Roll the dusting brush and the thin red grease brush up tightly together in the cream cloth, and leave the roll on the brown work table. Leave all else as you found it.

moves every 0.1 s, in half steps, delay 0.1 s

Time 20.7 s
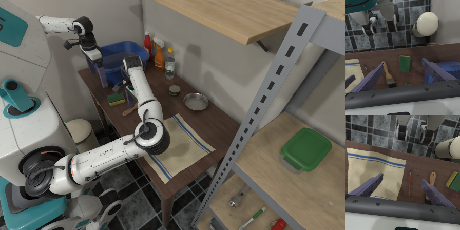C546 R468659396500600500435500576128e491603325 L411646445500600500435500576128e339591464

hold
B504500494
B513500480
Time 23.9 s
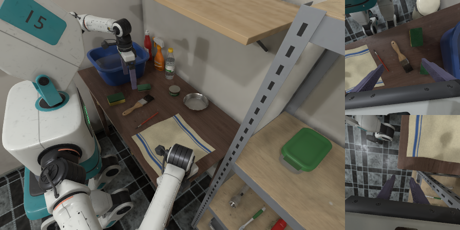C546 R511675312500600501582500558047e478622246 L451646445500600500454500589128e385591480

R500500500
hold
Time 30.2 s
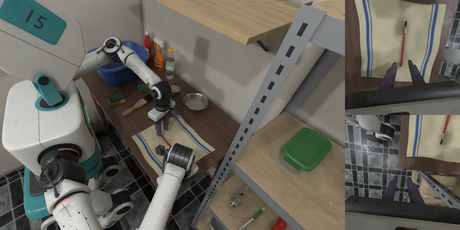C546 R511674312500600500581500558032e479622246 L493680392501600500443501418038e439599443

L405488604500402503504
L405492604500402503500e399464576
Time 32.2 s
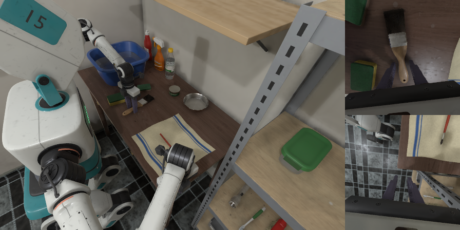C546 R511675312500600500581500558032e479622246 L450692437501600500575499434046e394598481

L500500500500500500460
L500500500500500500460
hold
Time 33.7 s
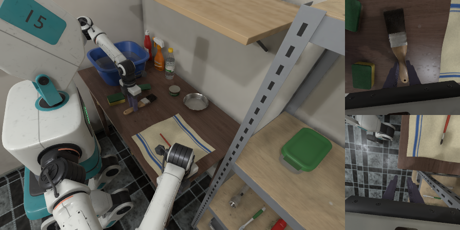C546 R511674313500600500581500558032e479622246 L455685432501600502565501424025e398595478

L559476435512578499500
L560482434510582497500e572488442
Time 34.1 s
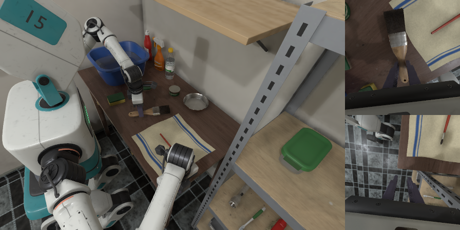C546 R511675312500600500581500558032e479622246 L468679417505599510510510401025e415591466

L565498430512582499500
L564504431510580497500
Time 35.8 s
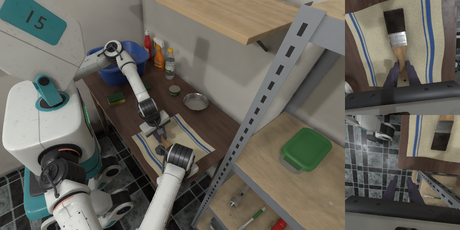C546 R511675312500600500581500558032e479622246 L496690385520597514421525443025e443602435

hold
hold
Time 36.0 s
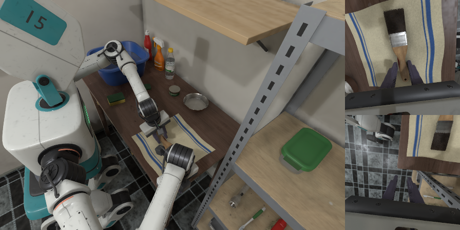C546 R511675312500600500581500558032e479622246 L496690385520597514421525443037e443602435

L499496498
L498480497
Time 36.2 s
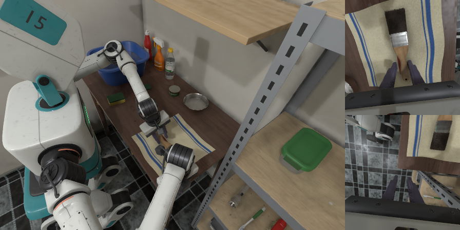C546 R511675312500600500581500558032e479622246 L496690385520597514421525443037e443602435

R498500501 L488464497498500501500
R487500517 L458464501495500506500
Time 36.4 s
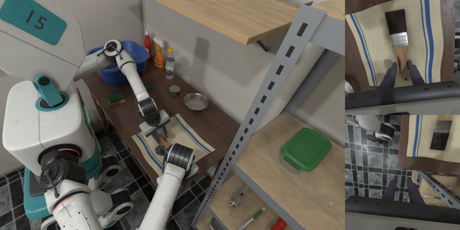C546 R511675312500600500581500558032e479622246 L495687384520597514421524443037e442600436

R477502537 L428470503491500511497
R464508559 L412484505491500514500
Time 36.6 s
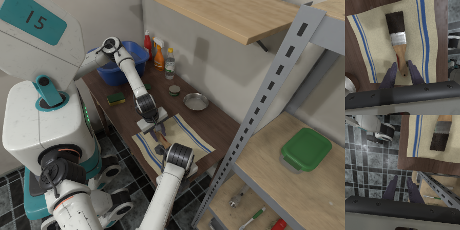C546 R510675314500600500581500558032e479622247 L491684384518598512421522443037e441599438

R454514573e538478542 L405496505489500515500
R451526575e540478548 L404504504490500517496
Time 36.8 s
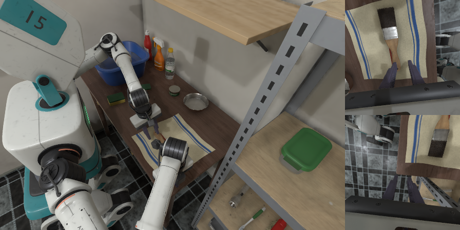C546 R506675320500600500581500558032e483621250 L482682385514599509420516442036e437597443

R454536569e537484547 L406510504490500517500
R469544545 L428518503491500514500
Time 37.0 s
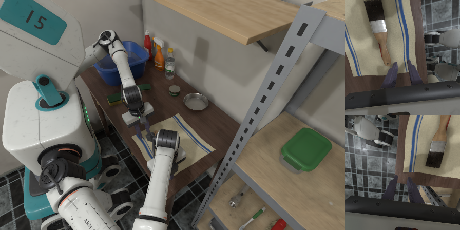C546 R501678329501600500581500558032e487618255 L471682386508600505419509442032e435597448

R485540523 L454522501493500510500
R494524509 L477516499
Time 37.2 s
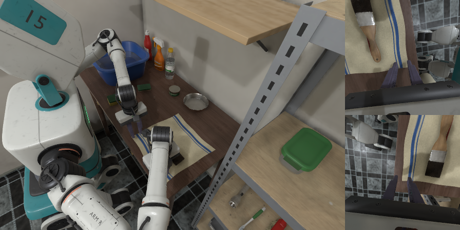C546 R497683334501600499581500558032e491617260 L463684386503600501419503442032e432598453

R498508504
hold
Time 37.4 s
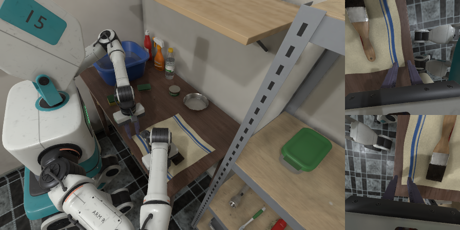C546 R496686336500600500581500558032e492618261 L460686386501600500419501442032e432599454

hold
R503518500 L500518500
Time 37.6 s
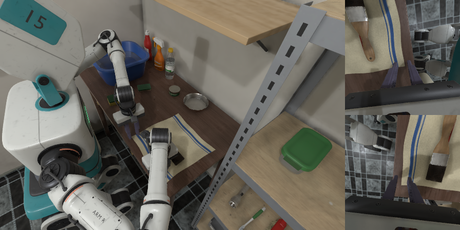C546 R496686336500600500581500558032e492618261 L460686386501600500419501442032e432599454

R507536502 L500536500
R507534502 L500534500
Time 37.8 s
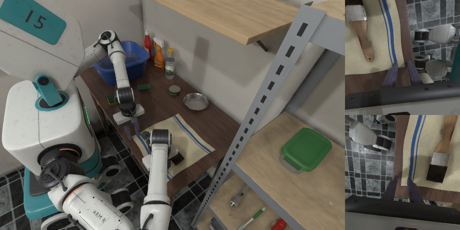C546 R496689336500600500581500558032e492619261 L460689386501600500419501442032e433600454

R502522503500498500492 L500524500500500500492
R501512502 L501512502
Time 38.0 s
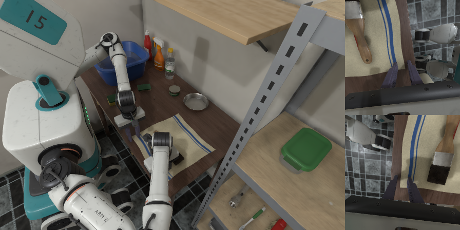C546 R497692336500600500581500558032e492620261 L460692386501600500419500442032e434602453

R504504502500500500484 L504504502500500500484
R507504502 L505504504
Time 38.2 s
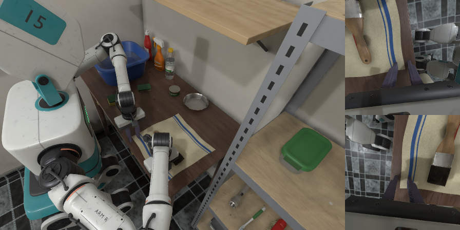C546 R497693336500600500581500559032e492620262 L460693386501600500419501442031e434602453

R508504504500500500477 L506504505500500500479
R504504502 L505504504
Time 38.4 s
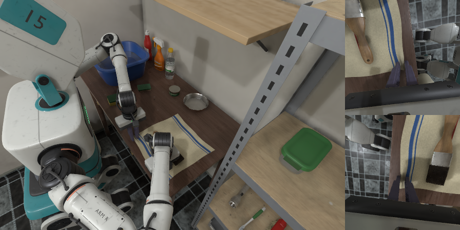C546 R498693337500600500581499558008e493620262 L461693387501600500419501442009e434602453

R504504502498500501495 L506504505498500501495
R506504505 L508504507
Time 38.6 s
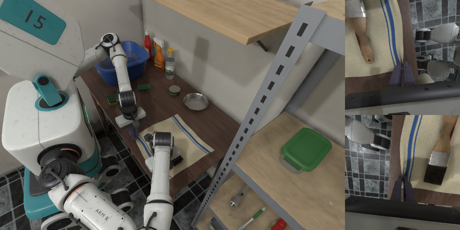C546 R499693337500600500581499559002e493620262 L461693387501600500419501442002e434602454

R505504504 L506504505
R504504502
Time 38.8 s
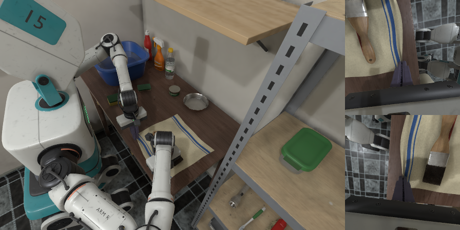C546 R499693338500600500581500559002e493620263 L462693388501600499419500442002e434603454

hold
hold
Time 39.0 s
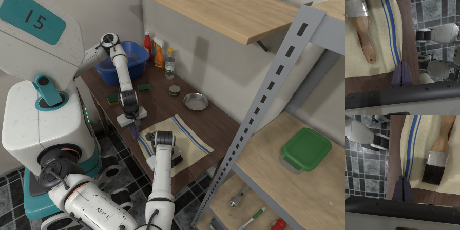C546 R499693338500600500581500559002e494620263 L462693388500600499419500442002e434603454

hold
hold
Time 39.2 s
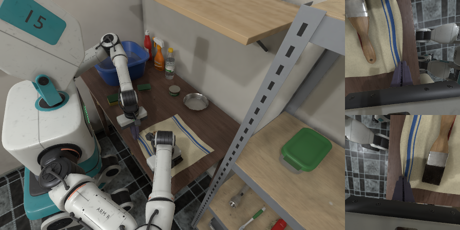C546 R499693338500600500581500559002e494620263 L462693388500600499419500442002e434603454

R503490500 L504488505
R505472504 L508470507e490482503
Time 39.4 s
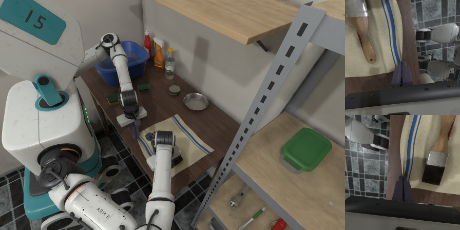C546 R499692338500600500581500559002e494620263 L462692388500600499419500442002e434603454

R514454512497500502500 L517452513497500502500e483480510
R526446518491502504500 L528446522494500505500
